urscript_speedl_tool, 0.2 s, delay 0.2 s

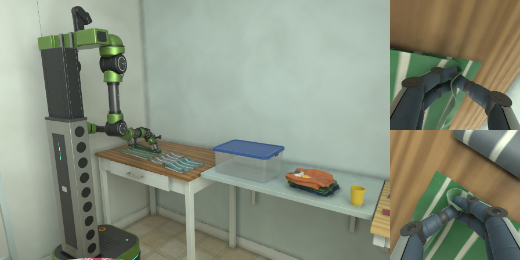R -307 584 2128, 30 89 35, -1 37 -93, 0, tips 0 -3 141, 12 6 145, -12 5 144. L -519 584 2313, 33 87 38, 35 -48 80, 0, tips 0 6 142, 12 -5 144, -12 -6 144. Base. Camera 1400, 0 20 98, 100 2 0

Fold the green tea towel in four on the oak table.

speedl(in_tool([0.001, -0.005, 0.006, 0.00, 0.00, 0.00]), a=5) # right
rq_move(255) # right
set_thumb([0.000, 0.000, 0.000]) # right
set_index([0.000, 0.000, 0.000]) # right
set_middle([0.000, 0.000, 0.000]) # right
speedl(in_tool([-0.005, 0.033, 0.018, 0.00, 0.00, 0.00]), a=5) # left
rq_move(255) # left
set_thumb([0.000, 0.000, 0.000]) # left
set_index([0.000, 0.000, 0.000]) # left
set_middle([0.000, 0.000, 0.000]) # left
set_base([0.000, 0.000, 0.00])
